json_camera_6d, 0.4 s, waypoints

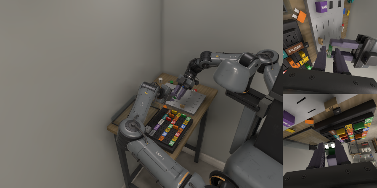R 206 13 1257, -52 84 12, 62 48 -62, 28. L 183 17 1235, 65 16 74, 46 -86 -21, 22. Base. Camera 948, -7 -77 -64
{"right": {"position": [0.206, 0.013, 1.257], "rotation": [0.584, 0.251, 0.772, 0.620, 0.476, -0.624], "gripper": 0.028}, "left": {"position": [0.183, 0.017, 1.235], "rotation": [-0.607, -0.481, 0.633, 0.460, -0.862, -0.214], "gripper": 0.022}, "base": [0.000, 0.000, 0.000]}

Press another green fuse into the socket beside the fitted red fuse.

{"right": {"position": [0.206, 0.013, 1.257], "rotation": [0.584, 0.252, 0.772, 0.620, 0.475, -0.624], "gripper": 0.024}, "left": {"position": [0.183, 0.017, 1.236], "rotation": [-0.608, -0.481, 0.632, 0.460, -0.862, -0.214], "gripper": 0.000}, "base": [0.000, 0.000, 0.000]}
